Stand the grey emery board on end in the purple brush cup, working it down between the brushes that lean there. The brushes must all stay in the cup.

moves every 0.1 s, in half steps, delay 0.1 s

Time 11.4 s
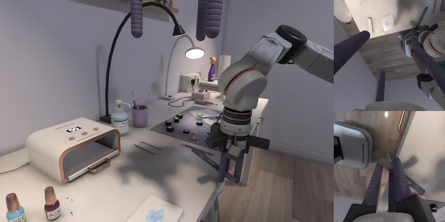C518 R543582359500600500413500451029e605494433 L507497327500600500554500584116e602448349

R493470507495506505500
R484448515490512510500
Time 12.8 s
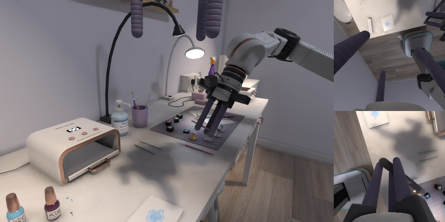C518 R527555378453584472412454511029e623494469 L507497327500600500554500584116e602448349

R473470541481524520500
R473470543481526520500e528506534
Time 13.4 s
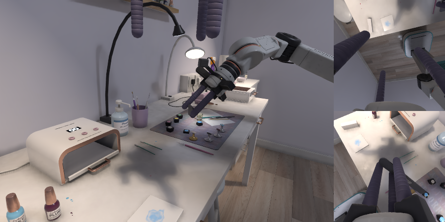C518 R516545393427563473433443548029e631497480 L507497327500600500554500584116e602448349

R472472548481526518500
R472472550481526520500
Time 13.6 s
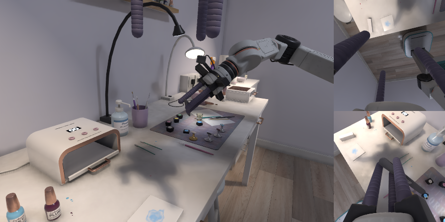C518 R512542399421556476442443558029e633499483 L507497327500600500554500584116e602448349

R472474548481524520500
R472474550481524520500
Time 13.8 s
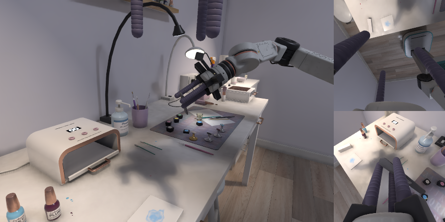C518 R510540403416550479449443565029e634503485 L507497327500600500554500584116e602448349

R472476550481526520500
R474476549481526520500
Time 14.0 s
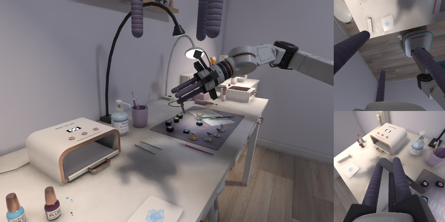C518 R507537409411543483460445573029e635507487 L507497327500600500554500584116e602448349

R474478549481526520500
R474478549481524520500
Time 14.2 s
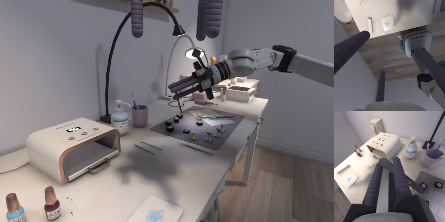C518 R503535415406534491474450583029e634511488 L507497327500600500554500584116e602448349

R476478547481524520500
R478480547481526520500
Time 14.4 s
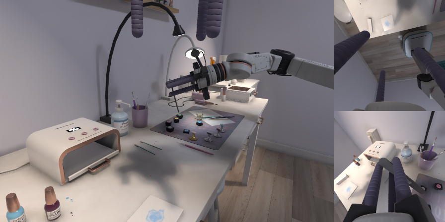C518 R500533420404528496482453587029e634515489 L507497327500600500554500584116e602448349

R478480547481526520500e483546495
R478482547481526520500
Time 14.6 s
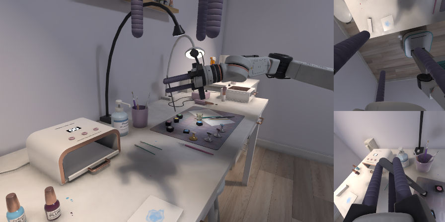C518 R498531425402521503494459591029e632520488 L507497327500600500554500584116e602448349

R479484544481524520500
R481484542481524520500
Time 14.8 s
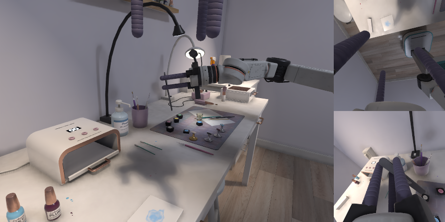C518 R495529430402515511506466594029e631524488 L507497327500600500554500584116e602448349

R483484540481526520500
R484486537481526520500
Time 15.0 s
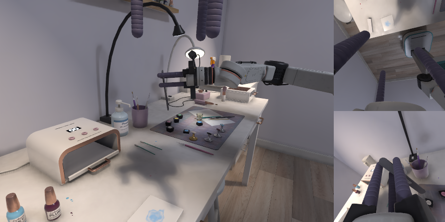C518 R492527436403507522520476595029e628526486 L507497327500600500554500584116e602448349

R484488537481526520500
R485488539483524517500
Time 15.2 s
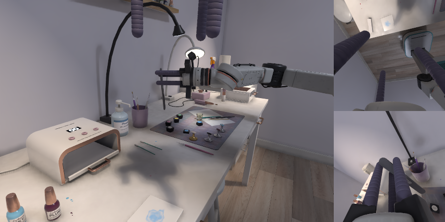C518 R491526439404503529528483595029e626529484 L507497327500600500554500584116e602448349

R484488537485522517500
R486490533486518515500
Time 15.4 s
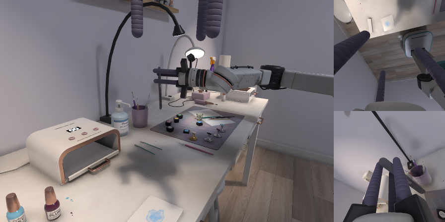C518 R488525444408498539539493592029e623530481 L507497327500600500554500584116e602448349

R487494529490514510500
R488496524495508505500
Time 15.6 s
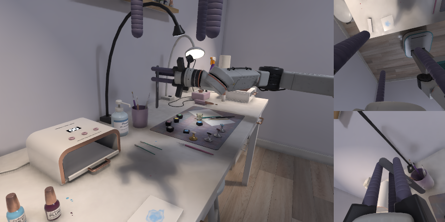C518 R486525448410497544544499590029e621531479 L507497327500600500554500584116e602448349

R494496513498504502500
hold
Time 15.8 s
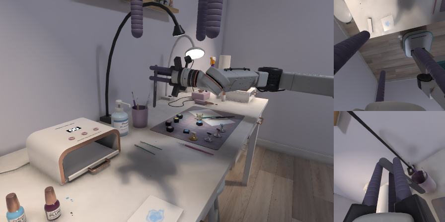C518 R485525450411496546546500589029e621531479 L507497327500600500554500584116e602448349

R504498499
hold
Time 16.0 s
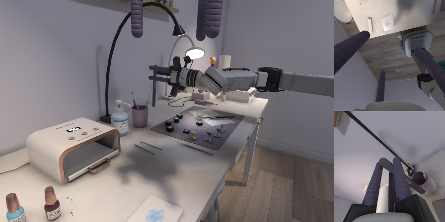C518 R485525450411496546546500589029e621531479 L507497327500600500554500584116e602448349

R500498502
R486498511
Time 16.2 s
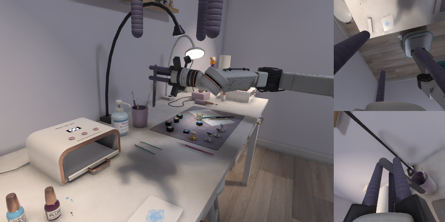C518 R485525450411496546546500589029e621531479 L507497327500600500554500584116e602448349

R469500522
R462506527
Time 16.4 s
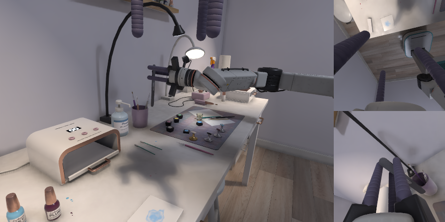C518 R481525452411496546546500589029e619532477 L507497327500600500554500584116e602448349

R464514527
R473528519e492532487
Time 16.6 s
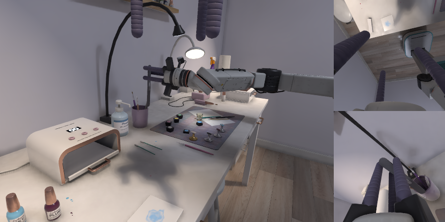C518 R476527456411496546546500589029e618533476 L507497327500600500554500584116e602448349

R484542513e494532491
R493548507e499532494
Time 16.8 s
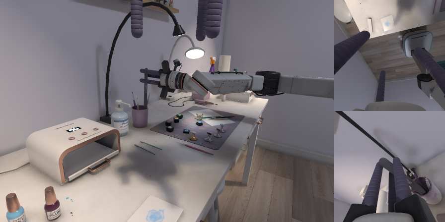C518 R474533457411496546546500589029e617536475 L507497327500600500554500584116e602448349

R500550502
R502548500
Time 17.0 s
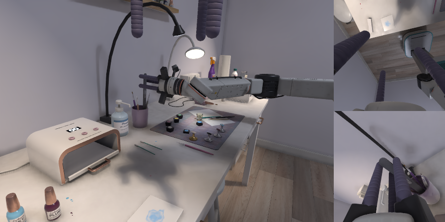C518 R474539457411496546546500589029e617540474 L507497327500600500554500584116e602448349

R502546500
R500536500
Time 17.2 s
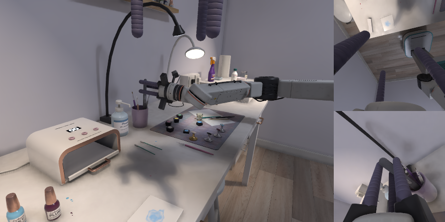C518 R474543457411496546546500589029e617542474 L507497327500600500554500584116e602448349

R502526500
R502518500
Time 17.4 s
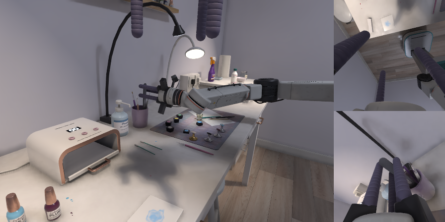C518 R474546457411496546546500589029e617544474 L507497327500600500554500584116e602448349

R502514502
R502508502
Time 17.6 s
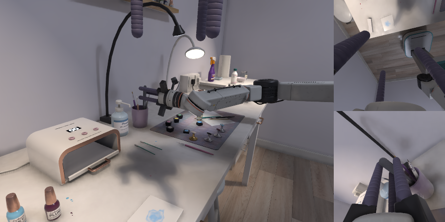C518 R474548457411496546546500589029e617545473 L507497327500600500554500584116e602448349

hold
hold
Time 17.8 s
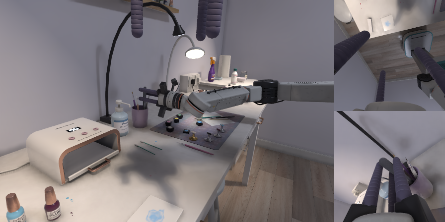C518 R474549457411496546546500589029e617545473 L507497327500600500554500584116e602448349

hold
R502498500500500500513
hold
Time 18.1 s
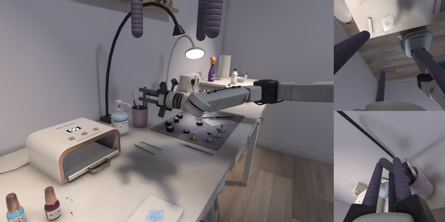C518 R473549457411496546546500589041e617545473 L507497327500600500554500584116e602448349

hold
hold
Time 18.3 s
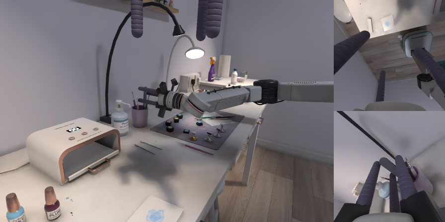C518 R473549457411496546546500589042e617545473 L507497327500600500554500584116e602448349

R511498496
R527498489
